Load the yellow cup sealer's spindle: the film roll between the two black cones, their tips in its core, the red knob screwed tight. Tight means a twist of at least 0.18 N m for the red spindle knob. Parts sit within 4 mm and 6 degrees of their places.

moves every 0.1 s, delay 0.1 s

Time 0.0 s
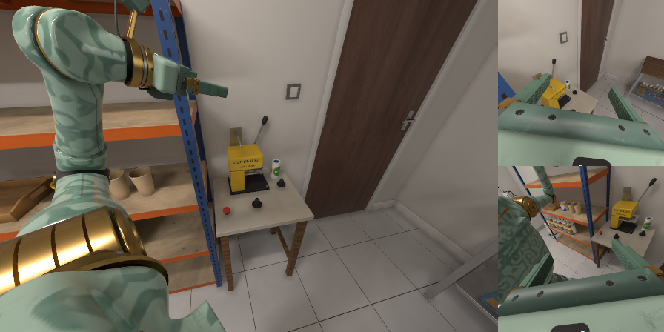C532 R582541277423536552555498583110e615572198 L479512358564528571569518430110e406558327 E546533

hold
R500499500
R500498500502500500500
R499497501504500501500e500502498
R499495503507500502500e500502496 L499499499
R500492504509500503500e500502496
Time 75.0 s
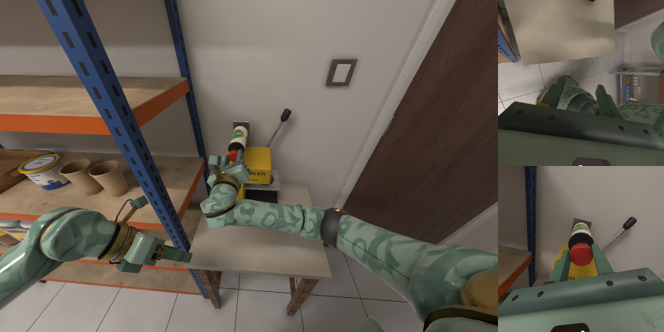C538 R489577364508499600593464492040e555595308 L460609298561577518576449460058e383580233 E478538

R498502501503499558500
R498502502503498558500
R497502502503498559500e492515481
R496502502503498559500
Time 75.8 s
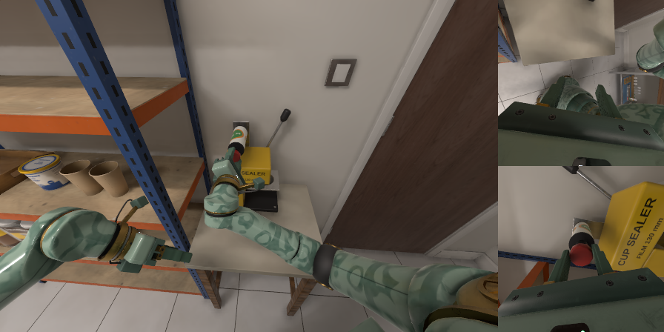C538 R491577364509499600528596498040e548608291 L460609298561577518576449460058e382580233 E478538

R495500502501498521500
R495500502501498520500
R495499502501498519500
R495499502501498522500
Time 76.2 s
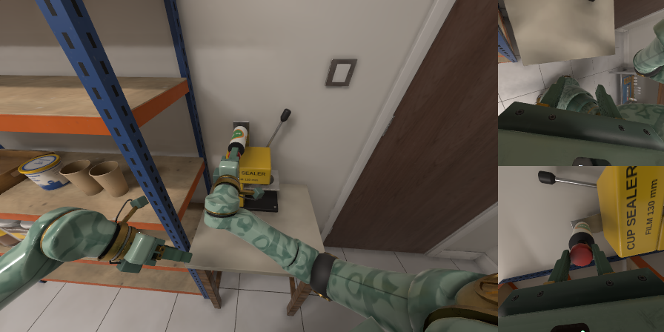C538 R491578364509499600492600501040e546610287 L460609298561577518576449460058e382580233 E478538

R495499503502498534500
R495498503504498549500e489505485
R495498503504498556500e487504483
R495497503504498555500e486503483
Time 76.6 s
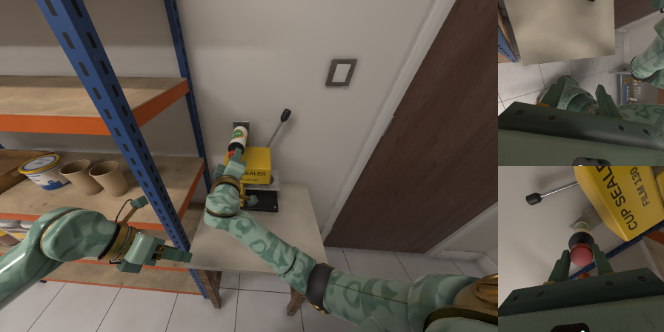C538 R491578364509500600447584505040e543613281 L460609298561577518576449460058e383580233 E478538

R496497503503498536500
hold
hold
hold
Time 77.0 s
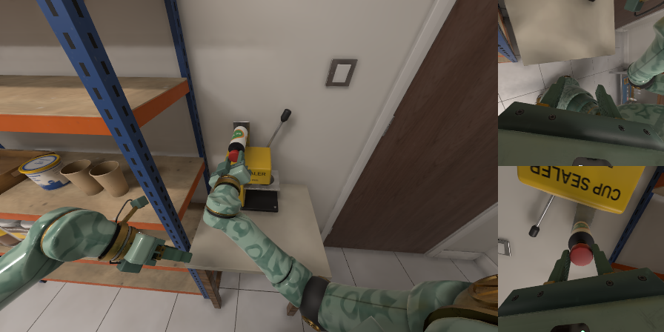C538 R491579364509500600412547508040e539614276 L460609298561577517576449460058e383580233 E478538

R500500500500500500500
hold
hold
hold
R497498501499499477514
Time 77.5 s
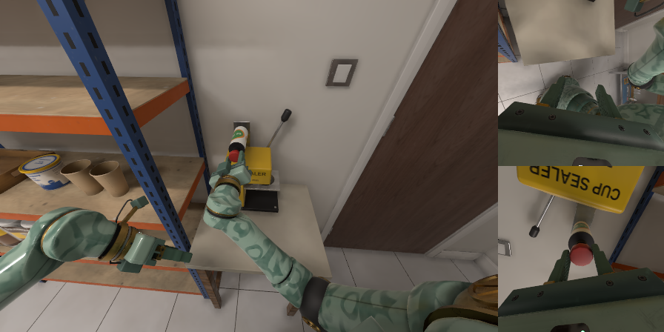C538 R491579364509500600412546508040e539614275 L460609298561577517576449460058e383580233 E478538

R496497502497499453500
R497497502496499442500e515492526
R499499500496500441500
R501499499497500442500
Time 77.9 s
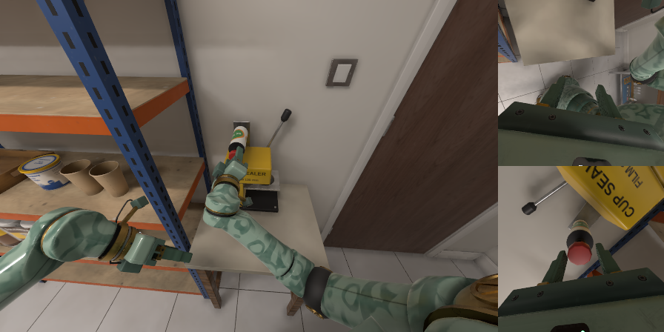C538 R490578365507500600446584504054e543612282 L460609298561577517576449460058e383580233 E478538

R500500499496500442500
R500499500496501442500e513488524
R500499500496501442500
R501499500496500442500
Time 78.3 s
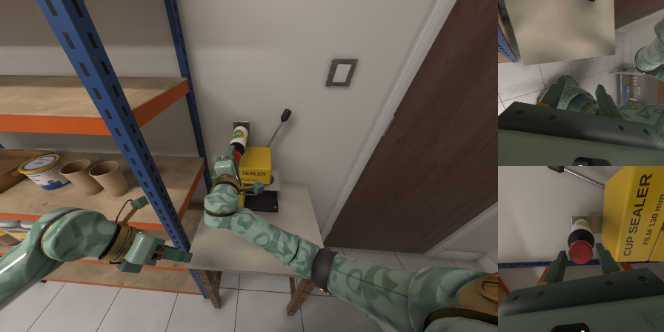C538 R490578364507500600526596498054e549608291 L460609298561577517576449460058e383580233 E478538

R500499499496500442500
R500499499497500443500
R500500499496500443500e509483521
R500500500496501442500
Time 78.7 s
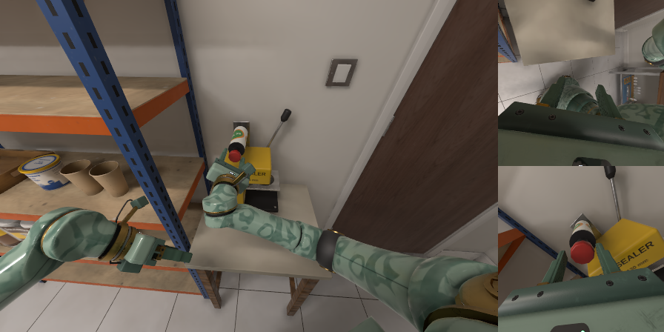C538 R489578364507499600589545494054e553603299 L460609298561577517576449460058e383580233 E478538

R500499500496501443500
R500499499496500442500
R500499499495500443500
R501499499495501443500e504479518
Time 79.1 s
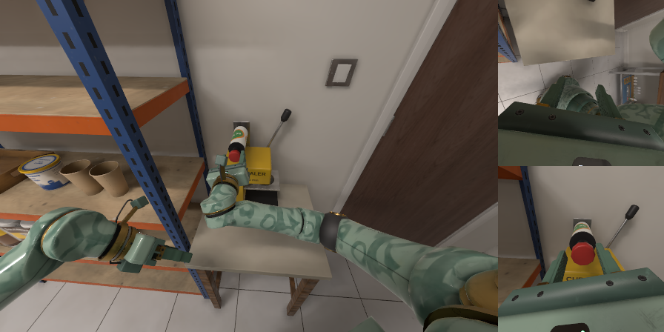C538 R489578364507499600593464493054e556595307 L460609298561577517576449460058e383580233 E478538

R500499499496501442500
R500499500496500443500
R500499500495500443500
R500499499495500443500
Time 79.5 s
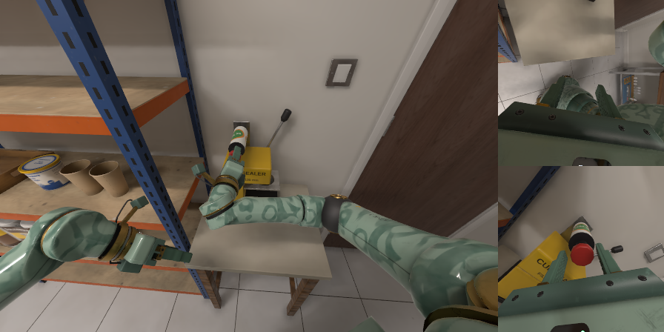C538 R489578364507499600536407496054e557587314 L460609298561577517576449460058e383580233 E478538

R500499499495501446500
R500499499497501465500
R500499500499500490481
R500500500501499521500
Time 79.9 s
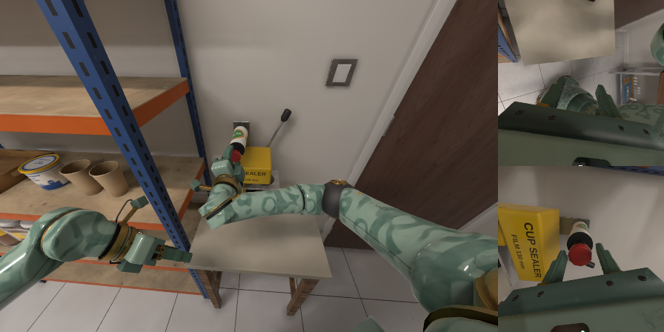C538 R489578363508499600466406502054e556579318 L460609298561577517576449460058e383580233 E478538

R501500500503500545500
R500498500505500557500e500519488
R500499500505500559500
R500499500505500559500
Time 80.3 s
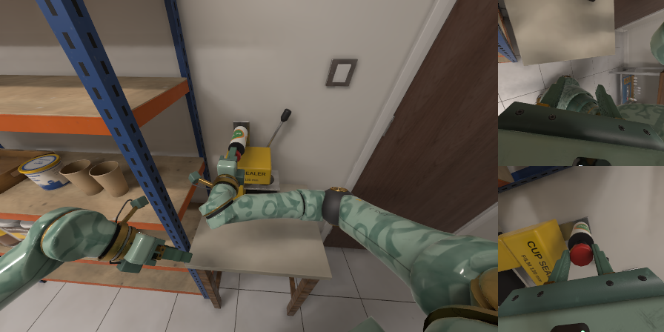C538 R489578364507500600515401499040e557585316 L460609298561577517576449460058e383580233 E478538

R500500500505500558500
R500501500504500558500
R500501500504499559500
R499502501504499558500e495518484
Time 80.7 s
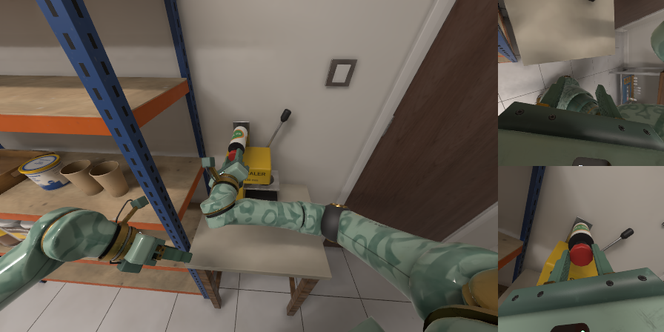C538 R489577364508499600584446493040e556593309 L460609298561577517576449460058e383580233 E478538

R499502501503499558500
R498503501503499558500
R497503501503499559500
R497503501503498558500e492515481
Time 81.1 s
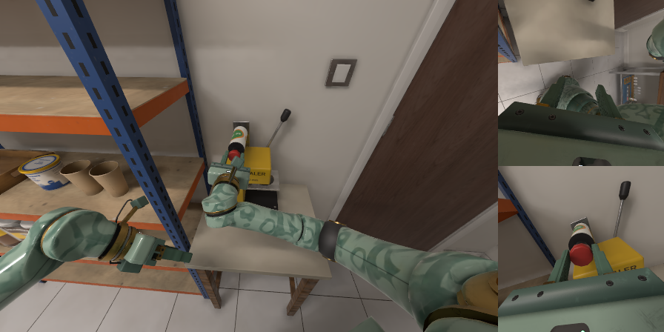C538 R490577364509498600596526492040e553601302 L460609298561577518576449460058e383580233 E478538

R496502502503498559500
R496502502503497559500
R495501502504497559500
R495501502504498558500e489510481
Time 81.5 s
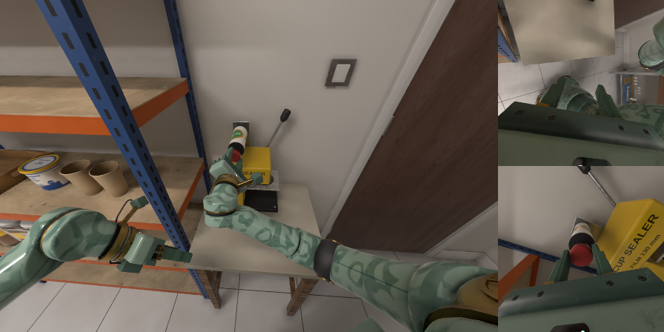C538 R491577364509499600545589497040e549607293 L460609298561577518576449460058e382580233 E478538

R495500502504498558500
R495499502504498559500
R495499502504497559500
R495498502504497559500e485505480
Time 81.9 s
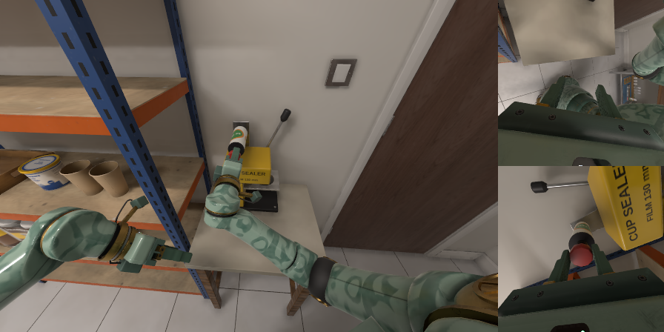C538 R491578365509499600466594504040e544612284 L460609298561577518576449460058e382580233 E478538

R495498502503498555500e485503483
R495497502502498535500
R496497502501498515500
R496497502501498503500
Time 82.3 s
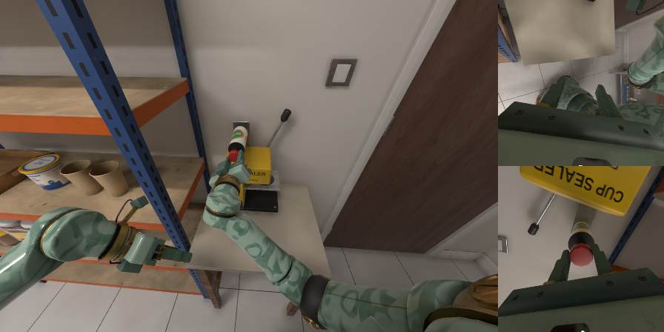C538 R491579365509500600413549508040e539614276 L460609298561577518576449460058e383580233 E478538

hold
hold
R499500500500500500500
hold
hold
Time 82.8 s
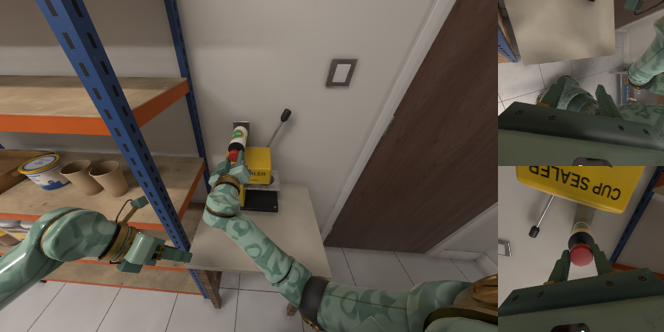C538 R491579365509500600412546508040e539614275 L460609298561577517576449460058e383580233 E478538

hold
R500500500500500500500
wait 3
R500499500500499496514
R498498501499498476500
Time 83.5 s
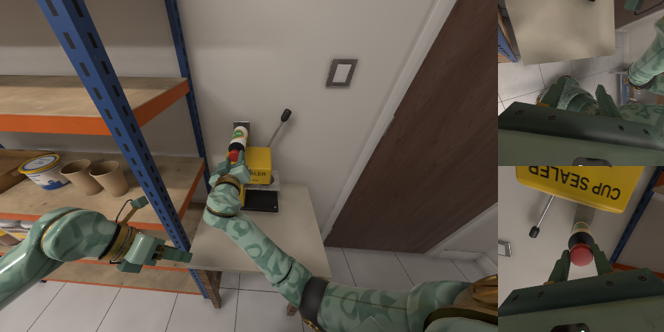C538 R491579365509500600412546508040e539614275 L460609298561577517576449460058e383580233 E478538

R497497501498499455500
R498498501497500443500e514492524
R499499500496501441500
R500499499496501442500
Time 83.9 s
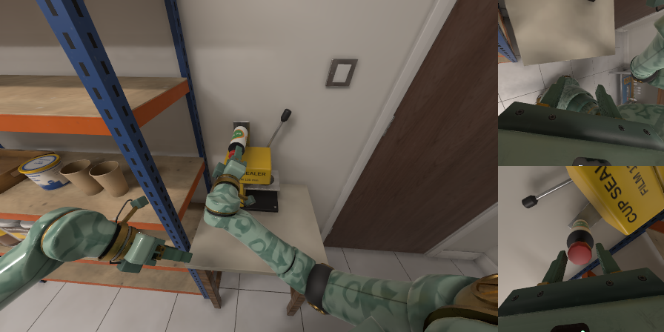C538 R490578365507499600456590504054e543612282 L460609298561577517576449460058e383580233 E478538

R500499499496500442500e514490523
R500499499496500443500
R501499500496500443500
R500500500496501443500e511486522
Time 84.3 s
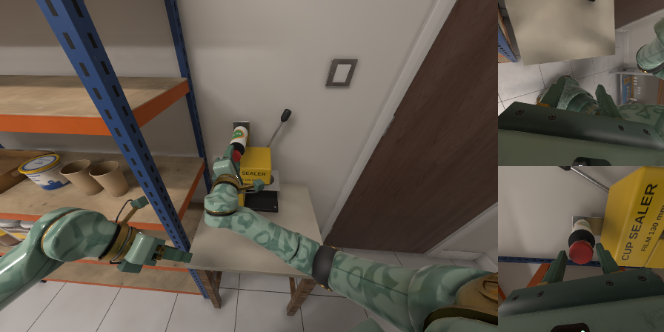C538 R490578365507500600536593498054e549608291 L460609298561577517576449460058e383580233 E478538

R500500499496501442500
R500499499496500442500
R500499499496500443500
R501499500496500442500
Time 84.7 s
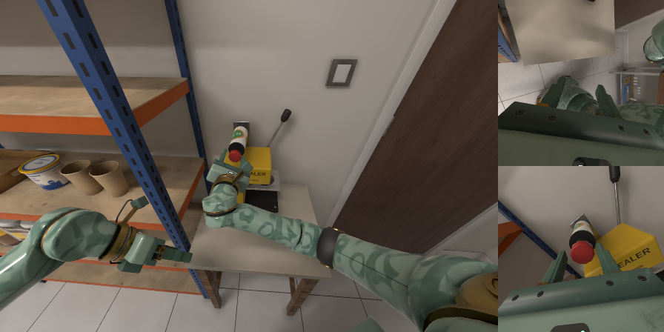C538 R489578364507500600593536493054e553602299 L460609298561577517576449460058e383580233 E478538

R500500500496500442500e507481521
R500499499496500443500
R500499499496501442500
R500499499495501443500
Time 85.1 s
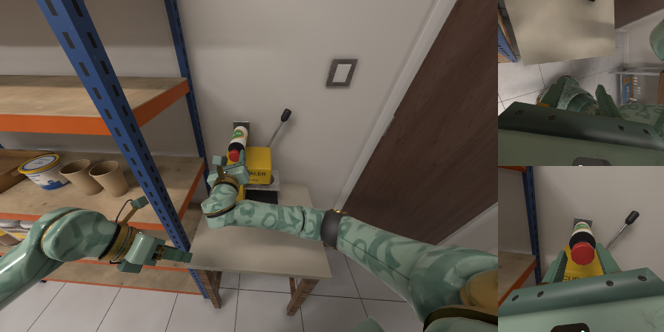C538 R489578364507499600589455493054e556595307 L460609298561577517576449460058e383580233 E478538

R500499499495501442500
R500499500495500443500
R501499500495500443500e502476516
R500499499495500443500
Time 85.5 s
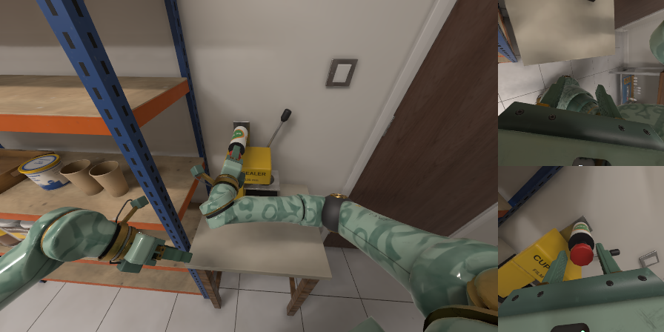C538 R489578364508499600526403497054e557587314 L460609298561577517576449460058e383580233 E478538

R500499499496500446500
R500500500497500466500
R500500500499500490481
R500500499501500521500
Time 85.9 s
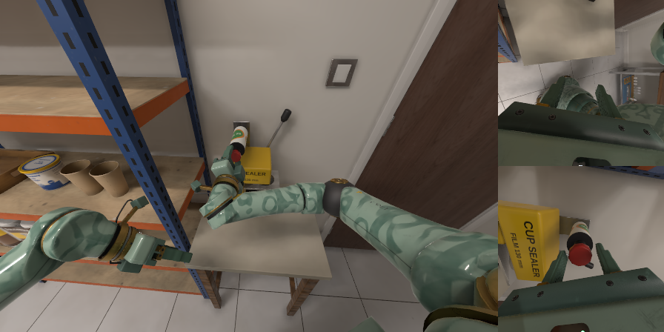C538 R489578364507499600465406502054e557579319 L460609298561577517576449460058e383580233 E478538

R500499499503500545500
R500498499505500556500
R500499500505500559500
R500499500505500559500
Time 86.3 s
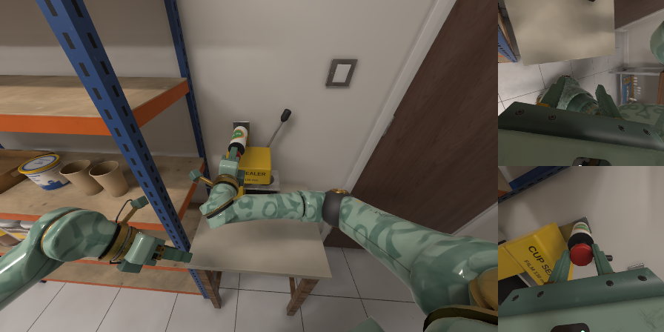C538 R489578364507499600525403498040e557585315 L460609298561577517576449460058e383580233 E478538

R500500500504500559500e498520485
R500501500504500559500
R500501500504499559500
R499502500504499559500
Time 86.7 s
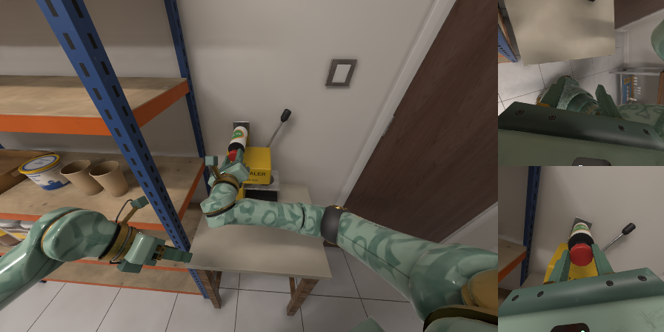C538 R489577364508499600589454493040e556593309 L460609298561577518576449460058e383580233 E478538

R499502501503499559500e494518482
R498502501503499559500
R498502501503498558500
R497502501504498559500
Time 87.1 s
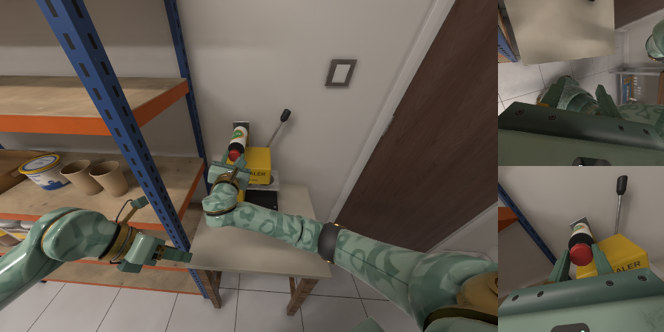C538 R490577365509499600593535492040e553601302 L460609298561577518576449460058e383580233 E478538

R497502501504498557500e492514481
R496502501502498544500
R496501501501498529500
R495501501501498522500
